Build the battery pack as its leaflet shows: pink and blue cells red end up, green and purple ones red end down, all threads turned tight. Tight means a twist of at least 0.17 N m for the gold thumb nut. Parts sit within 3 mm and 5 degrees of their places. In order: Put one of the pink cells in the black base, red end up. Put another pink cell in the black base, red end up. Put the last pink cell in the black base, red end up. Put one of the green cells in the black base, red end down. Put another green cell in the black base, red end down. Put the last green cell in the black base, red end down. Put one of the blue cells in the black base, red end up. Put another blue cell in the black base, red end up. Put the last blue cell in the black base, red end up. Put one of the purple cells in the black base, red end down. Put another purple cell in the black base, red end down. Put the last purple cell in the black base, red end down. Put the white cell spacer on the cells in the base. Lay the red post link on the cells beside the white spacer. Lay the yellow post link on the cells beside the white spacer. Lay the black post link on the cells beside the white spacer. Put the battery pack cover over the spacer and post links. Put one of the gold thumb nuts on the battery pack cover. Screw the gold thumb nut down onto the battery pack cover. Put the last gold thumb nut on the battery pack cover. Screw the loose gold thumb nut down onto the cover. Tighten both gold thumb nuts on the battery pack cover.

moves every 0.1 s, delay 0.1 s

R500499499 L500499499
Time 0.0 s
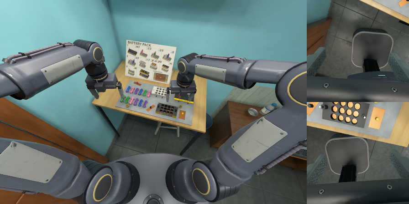C554 R530629346500600500600500503110e568538285 L443612338500600500600500503110e420535266

B502501495
B509503482
B517505464
B525506448
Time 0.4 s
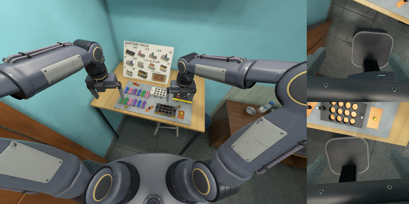C554 R530629346500600500600500503110e567539286 L443612339500600500600500503110e420535264

B529507439
B531508435
B529508437
B526507445
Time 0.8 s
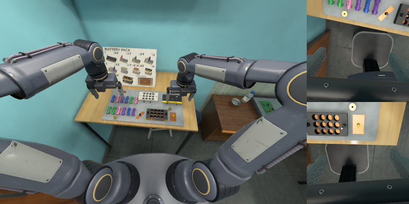C554 R530629346500600500600500503110e568539285 L443613338500600500600500503110e420535266

B519505459
B511503476
hold
hold
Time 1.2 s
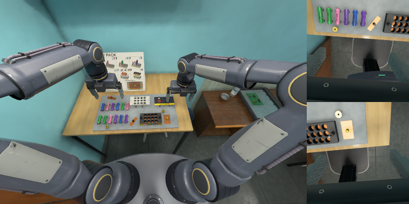C554 R530629346500600500600500503110e568538284 L443612338500600500600500503110e419535265

hold
hold
hold
hold
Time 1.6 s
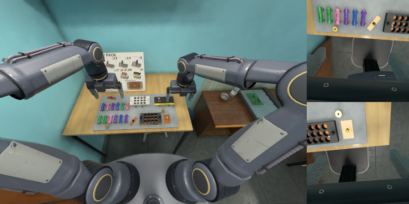C554 R530629346500600500600500503110e568538285 L443612338500600500600500503110e420535266

hold
R490502498498498507460 L498494501500500500460
R478505498497497515460 L495493504500500500460
R463509499495496523460 L488511510500500500460
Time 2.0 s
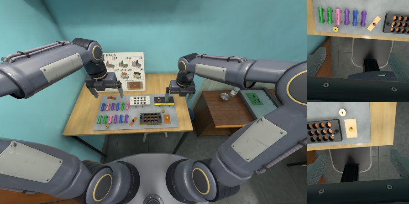C554 R523630346486599496599515506106e569539287 L442611340500600500600500503100e420535266

R451511498493495529500 L482532517500500500460
R443512500494496531460 L478545521500500500460
R438513500495499531460 L475549522500499500460
R437513500497501526460 L475550522501499500460
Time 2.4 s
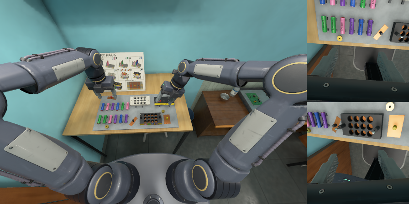C554 R499636346446583487583555507049e571546298 L432631349500600499600500504047e420538277

R438513500499503521473 L474551523501500500471
R444513501502505515500 L475550523
R451512501504506510500 L475550523
R465508501504505505500 L476549523
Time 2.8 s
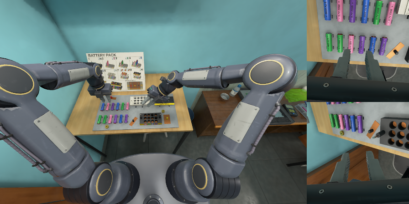C554 R479641347431572492572569504029e569554310 L422650358500600499600500503026e419546294

R477506500504504502500 L476549522501499501500
R489503500 L477546521
R497500499501501501500 L479541519
R500499499 L485530514
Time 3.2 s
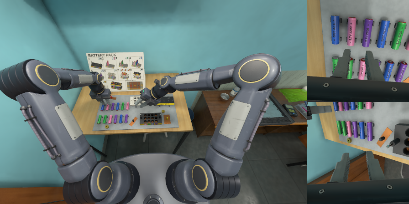C554 R473643347429571497571571503029e566555312 L413670367500600500600500504026e416558309

L491519509
L496508504
hold
hold
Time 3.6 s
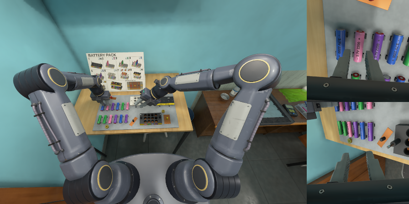C554 R473643347429571497571571503029e567555312 L410675370500600500600500504026e414563312

L501499499
hold
hold
R501499499
R501499498 L501498498
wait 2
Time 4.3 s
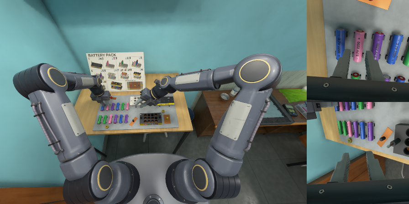C554 R473643347429571497571571503029e567555312 L410675369500600500600500504026e414562312

hold
L501505500
L501511500500500499500
L501516500
L501517500
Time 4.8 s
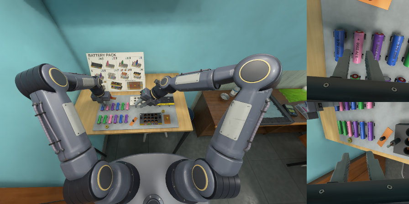C554 R473643347429571497571571503029e567555312 L410678370500600500600500504026e414565314

L501514499
R501499499 L500511499
L500506499
hold
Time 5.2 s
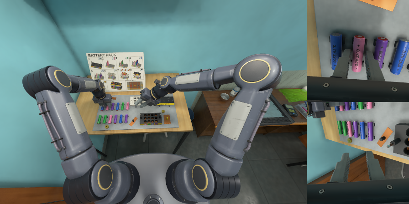C554 R473643347429571497571571503029e567555312 L410684370501600500600499504026e414568316

hold
hold
L501499499500500500474
hold
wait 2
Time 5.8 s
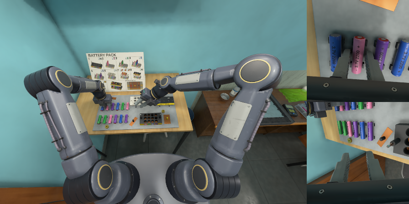C554 R473643347429571497571571503029e567555312 L410685370501600500600499504018e414568316

hold
hold
L501494499500501500500
L501485498500502500500
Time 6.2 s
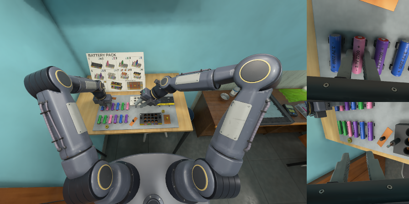C554 R473643347429571497571571503029e567555312 L410684370501600500600499504017e414568316

L510477495500509498500
L523473490499521494500
L533475485500531489500
L540477482502536485500
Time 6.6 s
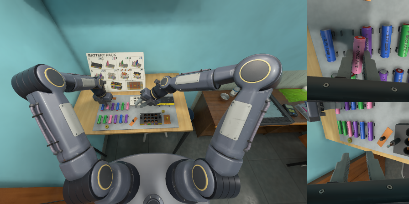C554 R473643347429571497570571503029e567555312 L419674366509600498597491477017e411562310

L543480481504536483500
L544480482506534481500
L544480482508532480500
L545480481511531479500
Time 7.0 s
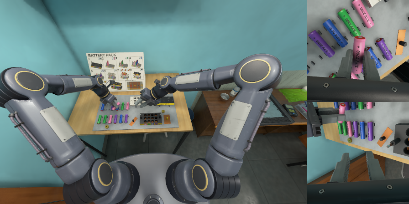C554 R473643347429571497571571503029e567555312 L437666359533594496568473432017e403560302

L545479482515530479500
L544479483518528479500
L542479483520525480500
L539480484521523482500
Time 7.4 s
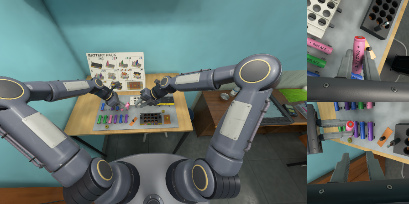C554 R473643347429571497571571503029e567555312 L457656351561579500522483404017e394563295

L532484487519519486500
L523489491515513490500
L513493495509507494500
L505496497
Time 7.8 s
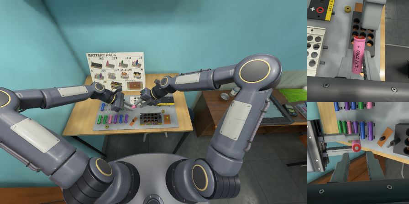C554 R473643347429571497571571503029e567555312 L465652348571571503505500400017e388567292

hold
L501500499500500500500
hold
R497502499
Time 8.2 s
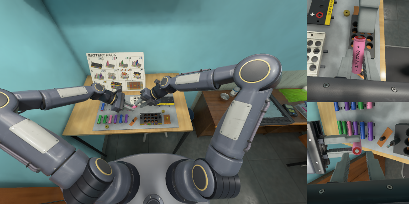C554 R473643347429571497571571503029e567555312 L466652348571571503504500400017e387567292

R492507499 L500499499
R489510499500500501500
R488510499
R491507499500500501471
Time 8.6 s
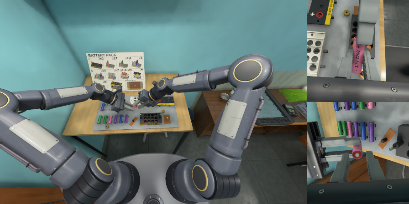C554 R469646347429570497570571503029e564558316 L465652348571571503504500400017e387567292

hold
hold
hold
hold
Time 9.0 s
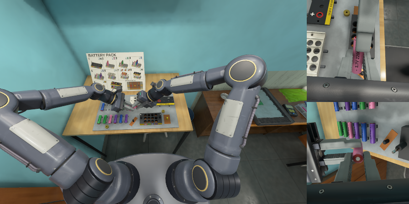C554 R467647347428570497570572503017e563559317 L465652348571571503504500400017e387567292

hold
L501500499500500500511
hold
hold
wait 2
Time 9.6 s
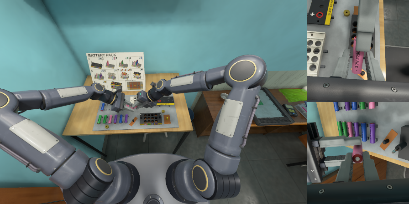C554 R467647347428570497570572503017e563559317 L466652348571571503504500400028e387567292

hold
R502500499501498498500 L497496499
R504501499502495495500 L490490499500499501500
R507501500505491490500 L480491499497492503500
R511503500507485485500 L472499499492482507500
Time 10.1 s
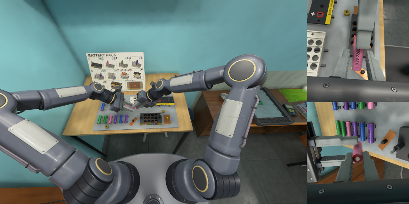C554 R468648347432573495573568508017e560556316 L462650348570571504506499400028e387564288

R513503501509481481500 L469510498489474511500
R516504502510478478500 L468517499487469513500
R517504502511477476500 L470520498486467513500
R518504503511477476500 L470522498486466513500
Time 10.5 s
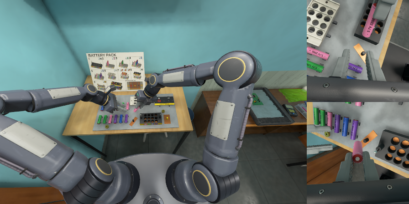C554 R475650348463592490582538543017e547551312 L448656347551584516551485415028e395554284

R517502504511478477500 L470522497486467514500
R516502504510479479500 L469521496485467514500
R513501503508483483500 L470520496486467513500
R509500501505489489500 L470520495486467513500
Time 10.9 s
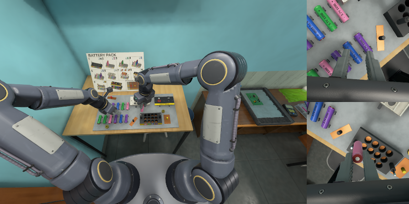C554 R481651350491600496573509567017e536550309 L436664347529594517583484447028e407549289

R506500500503493493500 L470520494486467514500
L473517495487470513500
L478514495489475511500
L485510496492483507500
